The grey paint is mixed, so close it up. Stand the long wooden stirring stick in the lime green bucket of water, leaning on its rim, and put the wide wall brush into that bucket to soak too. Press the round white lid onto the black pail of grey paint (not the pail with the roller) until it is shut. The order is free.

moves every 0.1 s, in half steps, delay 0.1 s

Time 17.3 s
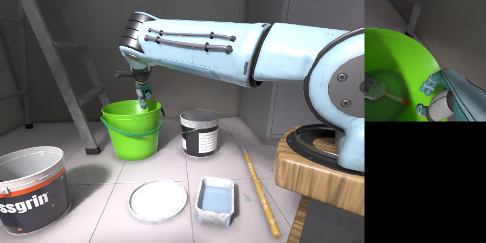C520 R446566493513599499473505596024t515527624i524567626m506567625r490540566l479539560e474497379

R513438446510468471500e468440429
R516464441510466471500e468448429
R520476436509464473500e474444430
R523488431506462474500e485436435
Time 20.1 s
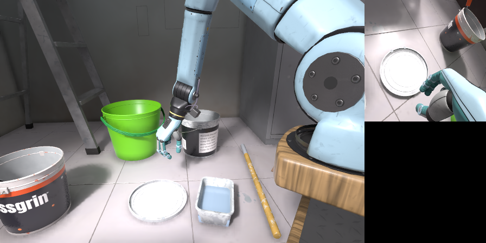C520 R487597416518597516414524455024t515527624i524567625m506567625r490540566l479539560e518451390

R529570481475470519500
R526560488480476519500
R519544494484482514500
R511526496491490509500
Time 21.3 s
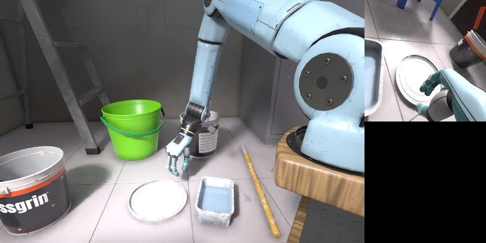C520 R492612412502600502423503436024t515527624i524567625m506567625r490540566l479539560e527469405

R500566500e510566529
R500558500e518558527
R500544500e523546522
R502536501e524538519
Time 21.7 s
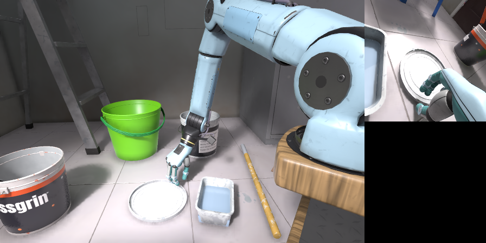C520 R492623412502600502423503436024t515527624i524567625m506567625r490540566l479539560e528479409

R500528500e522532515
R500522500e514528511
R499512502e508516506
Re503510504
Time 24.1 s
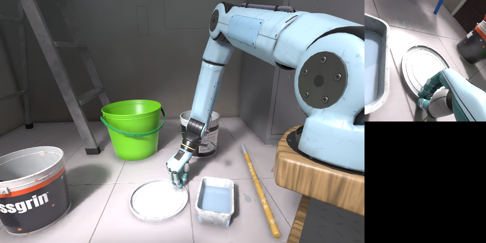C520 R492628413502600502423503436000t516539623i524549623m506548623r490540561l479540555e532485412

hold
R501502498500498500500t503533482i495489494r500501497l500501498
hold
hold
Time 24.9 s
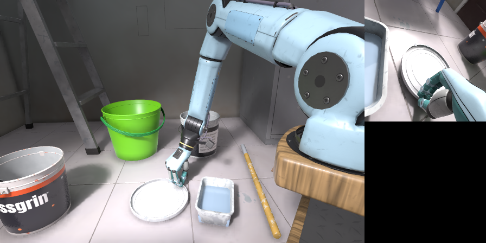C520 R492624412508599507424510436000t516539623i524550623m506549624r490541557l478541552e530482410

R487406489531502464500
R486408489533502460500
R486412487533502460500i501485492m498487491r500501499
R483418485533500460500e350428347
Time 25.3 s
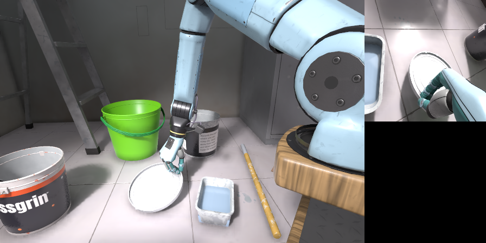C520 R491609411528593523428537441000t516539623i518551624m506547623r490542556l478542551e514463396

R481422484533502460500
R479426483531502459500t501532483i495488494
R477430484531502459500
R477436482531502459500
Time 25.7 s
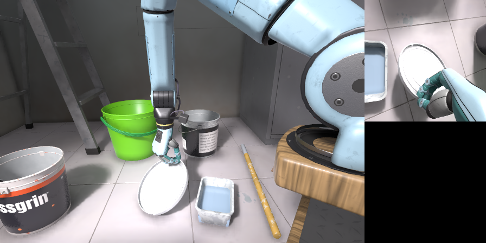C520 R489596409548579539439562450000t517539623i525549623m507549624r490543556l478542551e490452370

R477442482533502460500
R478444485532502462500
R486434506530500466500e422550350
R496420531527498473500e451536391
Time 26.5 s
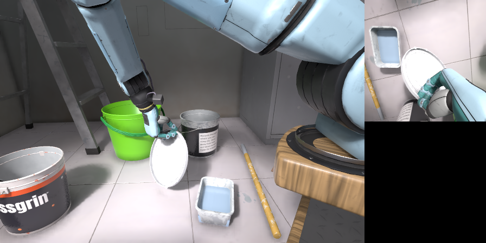C520 R488570417568545558464589473000t516539623i524551624m507549624r490543556l478542551e465459328

R531398595511496492500
R532398594512496490500
R534398595512496490500
R534400595512496488500
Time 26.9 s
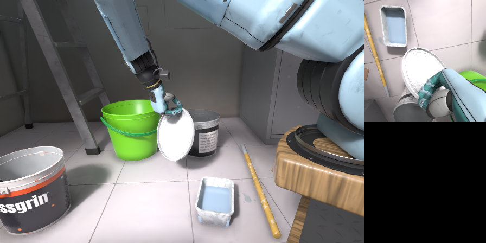C520 R493553434569538562470593477000t516539623i524551624m507549624r490543556l478542551e468455331

R535400597512498488500
R535402597511500486500e506508538
R538406599512500484500t501531484m498485490e503516544
R541414602513500482500e500526551
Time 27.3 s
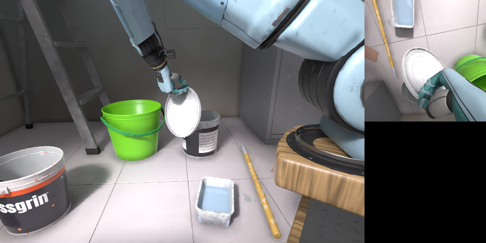C520 R499536450570528565477596483000t516539623i524551624m507549624r490543556l478542551e471453338

R547426610516500481500e497538561
R548438617518500477500
R550460620519500474500
R549478618520500472500
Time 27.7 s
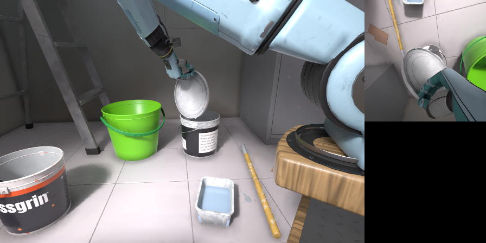C520 R507524469573514567488599492000t516539623i524551624m506549623r490543556l478542551e471459348

R545498600519500474500
R535508575515500478500
R521508544511500487500
hold
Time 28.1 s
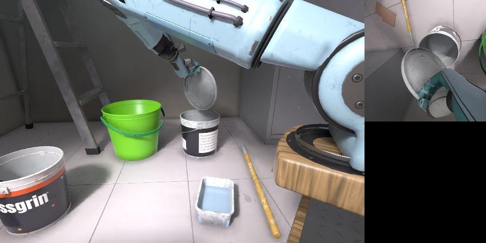C520 R514523486574497567502600502000t516539623i524551624m506549623r490543556l478542551e470472360

hold
hold
hold
R502526496499500502500e494518504
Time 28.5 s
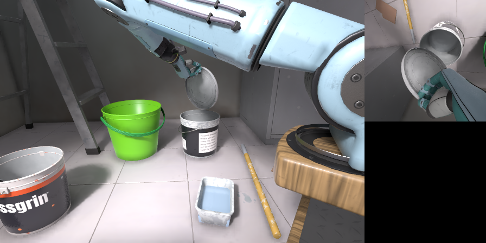C520 R514523487574495567504600503000t516539623i524551624m506549623r490543556l478542551e469475362

R502556496496500503500e492530507
R503578495496500505500e492536512
R502578496496500505500e494536513
R502568496
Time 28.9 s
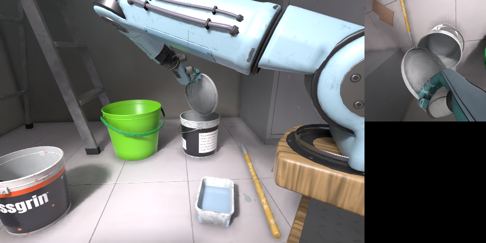C520 R515532487574497567502600502000t516539623i524551624m506549623r490543556l478542551e468479363

R501556498
R498544495500500500500
R491536491504500497500
R480526481510500489500t500531484i496486493m499484489
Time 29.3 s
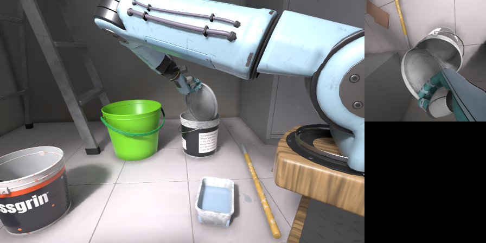C520 R515542486574498567501600501000t516539623i524551624m506549623r490543556l478542551e467484364

R468520471518500482500
R460518463523500476500
R457520461524500474500
R457524461525500472500
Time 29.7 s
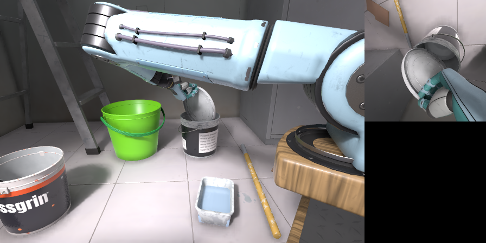C520 R509546481573485566511599510000t515539623i523551624m506548623r490543556l478542551e461495358

R456526463525500472500
R461528465524500474500
R468526471519500478500t500524489i498490495m499488492e490614457
R477520478514500485500t500508497i499496498m500496497e497582470
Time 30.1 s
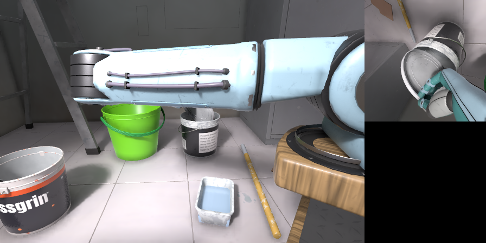C520 R502550475569464563527593524000t515539623i523551624m506548623r490543556l478542551e455516348

R482514482t500499500i500501500m499500500
R486508487m500501500
R486504487499500502500i500501500m500501500
R487504489496500503500t499500500
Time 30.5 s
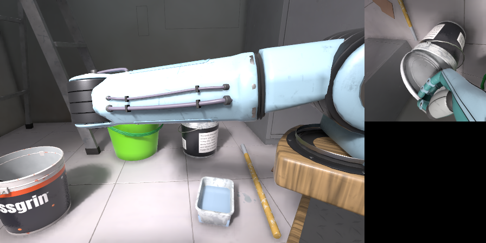C520 R499552472567458561531591528000t516537623i523552624m506550624r490543556l478542551e455526344

R487502489t500498500i500503500m500503500
R489502490496500503500t499493500i500508500m500510500r500499502l500499502
R490504488497500505500t499488500i500514500m500515501r500499503l500499503
R489512490494500508500t499489501i501513501m500514502r500498507l501498506
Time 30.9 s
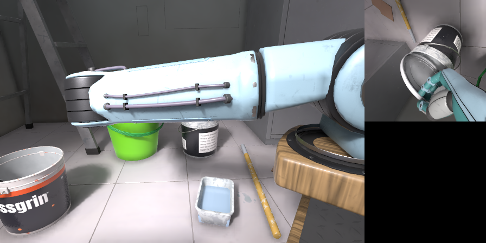C520 R497553470568460562530592526008t515533623i523557624m506556624r490542557l478542552e454525342

R488520492490500511500t500494501r500500505l500499503
R486532493487502514500m500504501r500499503l501498504
R485538490486502515500r500500502l501499503
R484546488485502517500r500500502l501499503
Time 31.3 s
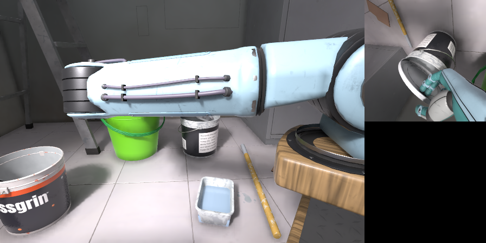C520 R495558469570468563524595521028t515525624i524568625m506568625r490541562l478539557e454521342

R485550486485500517500r500500502
R486552489487500518500r500500502l500500501e501484507
R487554489488500516500
R491552491489500514500r500500502
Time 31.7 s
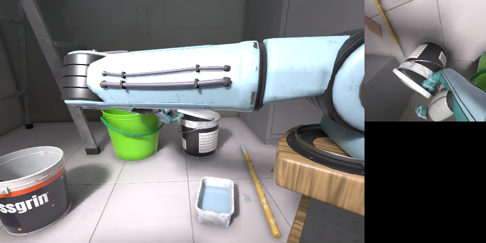C520 R492567467573480565515598513028t515525624i524568625m506568626r490541565l479539559e454516344

R494546495490500511500
R497542496491500509500
R500538500494500508500
R502538501495500506500
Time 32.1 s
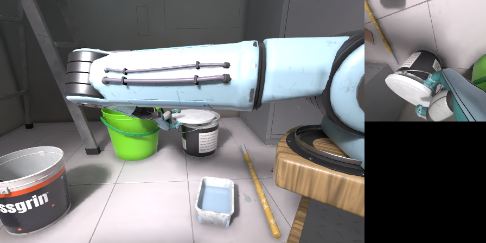C520 R491576466574489566508599507028t515525624i524568625m506568626r490541566l479539559e455516346

R502538501495500506500
R493532492491500509500
R480522481489500513500
R466502470485500517500
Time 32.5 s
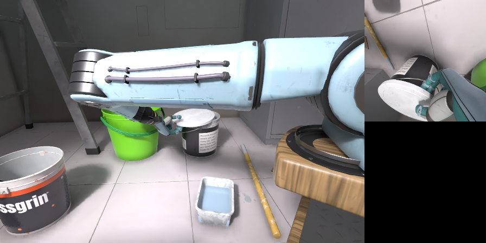C520 R491583466575495566504600503028t515525624i524568625m506568626r490541566l479539559e455516348

R461488465483500521500e499432493
R474468476480500523500
R495460493479500525500
R515464514481500522500
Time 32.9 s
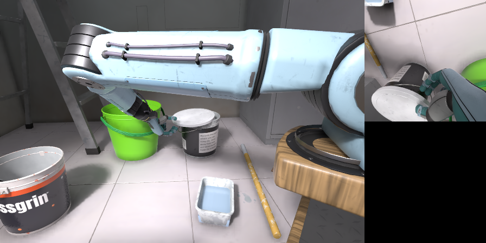C520 R485581461574510566493599493028t515525624i524568625m506568626r490541566l479539559e455506348

R528476525485500517500
R530488526490500511500
R530490526494500508500
R526492524
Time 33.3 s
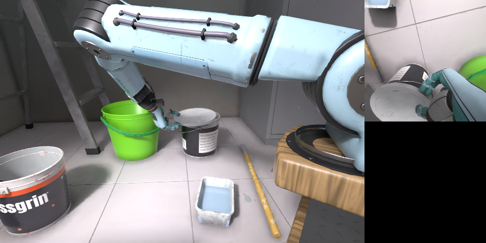C520 R489578464573523565483597485028t515525624i524568625m506568626r490541566l479539559e460492355

R526492524498500504500
R523494520498500504500
R523492518
R519492516
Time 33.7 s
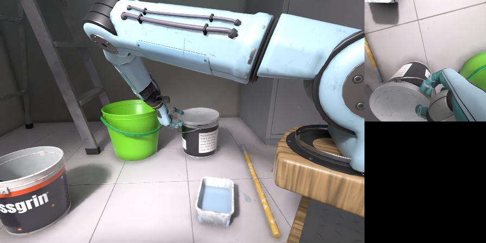C520 R493578468572525564481597483028t515525624i524568625m506568626r490541566l479539559e463490360

R514492513
R511494510
hold
hold
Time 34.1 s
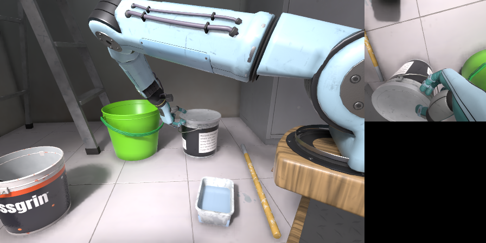C520 R496577470572526564480597483028t515525624i524568625m506568625r490541566l479539559e465488363

hold
R491488491497500501500t500504500i500497500m500496500
R484476483495500506500t500506500i500496500m500495500
R486456487489502514500i500496500m500495500e522442506
R500444500481504524500t500505500i500496500m500495500e548418530
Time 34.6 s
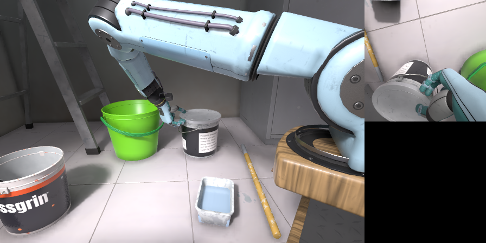C520 R495576469572527564480596482023t515528625i524566625m506565625r490541566l479539559e466486362

R517450515477508533500t500505500i500496500m500495500e572412557
R526464524476510540500i500496500m500495500e587420573
R531480528475514541500t500505500i500495500m500495500
R532486529475514541500t500505500i500495500m500495500
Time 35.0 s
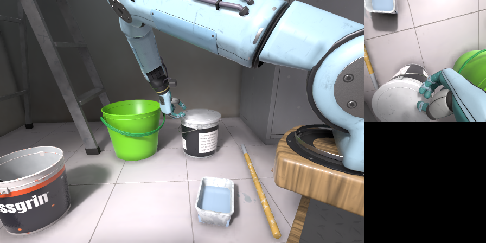C520 R496569470568546557463589472011t515534625i524561625m506560626r490541566l479539559e475473369

R534488530475514541500t500505500i500495500m500495500
R532490529477514542500t500505500i500495500m500495500
R534490530477514542500t500505500i500495500m500495500
R534490530477514542500i499495500
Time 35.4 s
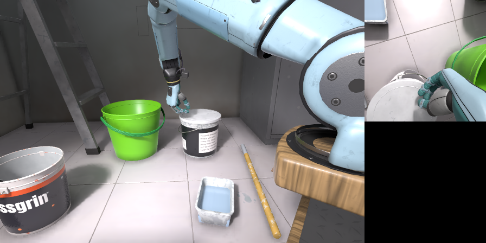C520 R501568475558568544441573464000t515539625i524556625m506554626r490541566l479539559e492465383

R535490528475514541500t501509497i499496499m500496498r500500499
R535492528475514541500t502522491i497490496m499490494r500500497l500500498
R535492528476514540500t502525489i497489495m499488493l501500497
R537494529478514540500t501516494i498493497m500492496r500500497l501501497
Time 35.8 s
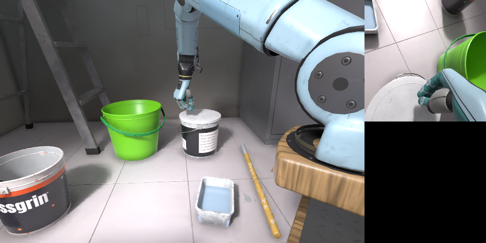C520 R506568479542586529423551461000t515544624i524552625m506550625r490541565l479539559e508465394

R537496529478514540500t501505498i499497499m502498499r500500497l501501497e589540559
R539500530477514542500t500499500i500499500m502501501r500500497e590552557
R538514532478512540500m500501500r500500497l500500498
R538528532480510537500t499501499i500498499m499500500r500501498l500501498
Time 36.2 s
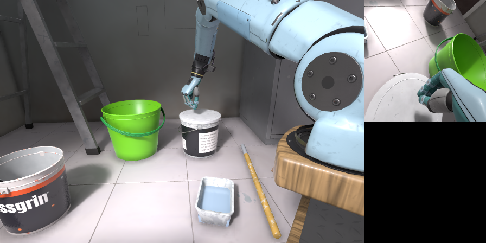C520 R511568483523596514411526463000t516545624i524553626m506549625r490541561l479540555e524470404

R535540528483508530500l500501500
R529540523487508522500r499501500
R518528513l500500501
hold
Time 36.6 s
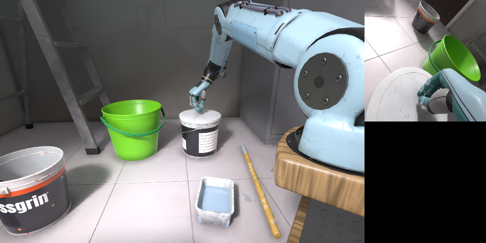C520 R516574488505600502406505466000t516545623i525553626m505549625r490542560l479541554e537484412

hold
hold
hold
hold
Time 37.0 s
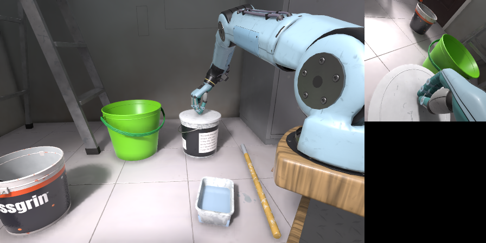C520 R517576489502600501405502467000t516545623i525553626m505549625r490542560l478541555e539487414

R500506500
R500514500
R500522500
R500524500
R502528501500500500500
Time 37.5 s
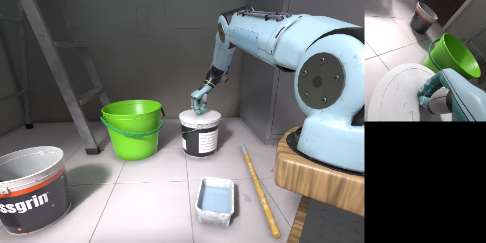C520 R517577489502600501406502467000t516544623i524553625m505549625r490542560l478541555e539488414

R503534499m500501500
R504536500
R504534500t501515494i498494498m500495497r500500501
R504520500t503528486i496488495m499488493r500500499
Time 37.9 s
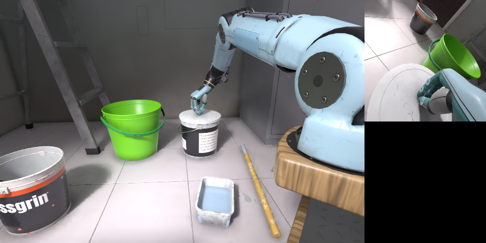C520 R517578489501600501406501467000t516544624i525551625m505549624r490542560l478541555e539489414

R504506500t504534480i495484492m499485490r500501498l500500498
R504494500m498486491
R504486502r500501497l500501498
R502484501t504533481i497483492l500501498
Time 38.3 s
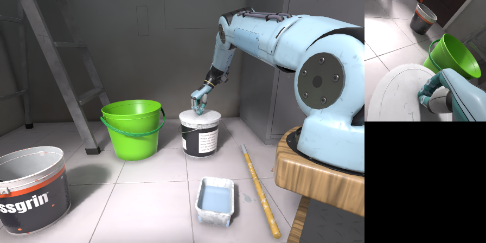C520 R517578489502600500406502467000t516546623i522552625m507547623r490542559l478541553e539488414

Rr500501498
Ri497482491
Rt504531482i496484492m498487492
Rt504528484i496486493m498489493
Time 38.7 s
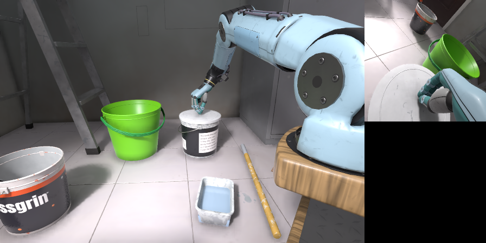C520 R517576489502600501406502467000t516547623i524551625m507548623r490543556l478542551e539487414

Rt503521489i496492497m498492496r500501498l500501498
Rt502515492i497498499m498495498
Rt502509495i500498499m499498500r500501498
R504484495499502502500t502501498i500500499m501502501
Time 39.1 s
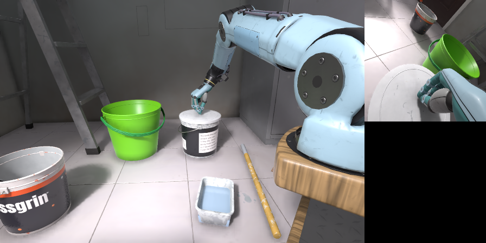C520 R517576489502600501406502467000t515550621i524551625m503546623r490544555l478543550e539487414

R513462491500504504500t501486502i502509502m502513503r500499502l501498502
R535446475498510508500t500470502i503522502m500525503r500498505l502496506e513434482
R563446453498518513500t500468502i501525501m500531503r500497510l501497507
R589454432497524516500t499474501i499519500m501523501
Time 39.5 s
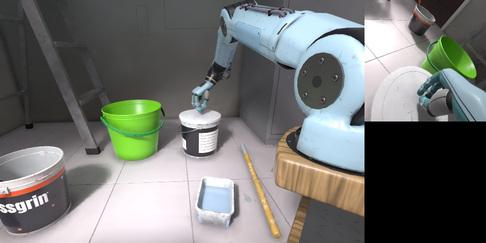C520 R519572488500600501405500469004t516539622i527560627m504557626r490543557l478541551e541482413

R601460420498526517500t499487500i498510499m502511499r500499505l500500503
R600460413497524516500i498503499r500499503
R597460411498522513500t500499500r500500502l500500502e553410455
R594458408497520510500t500500501e548418452
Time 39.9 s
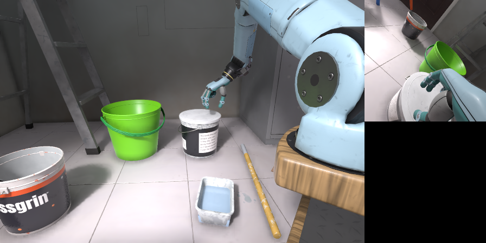C520 R534565475491600500402491483050t515514623i525579626m506579626r490541565l478539557e550464406

R590458406496520507500t500501501i499500500r500500501l500500502e542422450
R588458403496518505500e542426447
R586460402497516501500t500501500i499499500m500499500l501500501e535430446
R580474399498514499500t500501500
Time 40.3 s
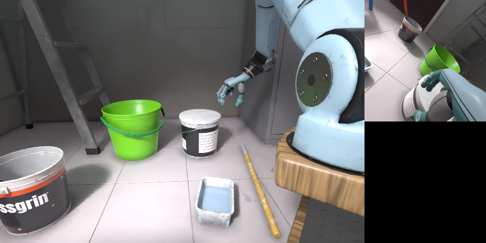C520 R549558460486599500401486495050t515514624i524579626m506579625r490540566l478539559e558450398

R577498397497514496500
R568530402496512494500
R556564412497510492500
R541590424500508491500e521520517
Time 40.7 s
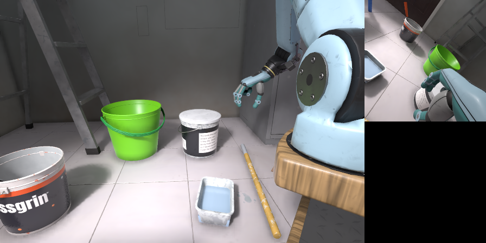C520 R563557443487599500401487504048t515515624i524578626m506578625r490540567l479539559e563441390

R530608434500506491500e517540533
R519616447500506491500
R513622455500504491500
R507624463500504491500
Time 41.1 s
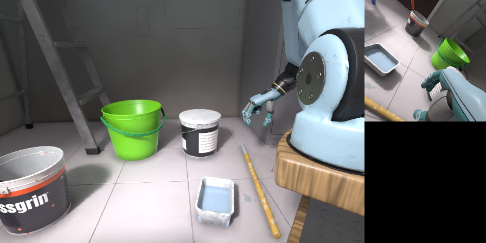C520 R569574431492600500401492508048t515515624i524578626m506578625r490540567l479539559e567446394

R503622470500502491500e516578550
R501608476e511574546
R500586482501500494500
R499556488
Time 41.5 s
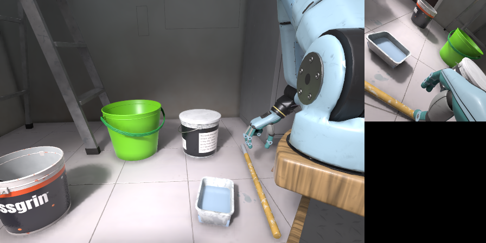C520 R570595426496600500401496510048t515515624i524578626m506578625r490540567l479539559e570458402

R498528495
hold
hold
hold
